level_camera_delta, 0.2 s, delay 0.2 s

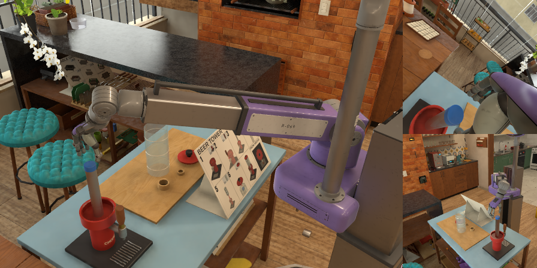R -336 713 978, 7 100 -4, -81 8 58, 62, tips 14 9 122, 21 86 123, 4 86 123, -12 86 120, -27 86 105. Base. Camera 1096, 0 54 84, 100 -1 0

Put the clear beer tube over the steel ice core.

R512492590501495501532t500482500i500516497m500518500r500518500l499515494 B500500500
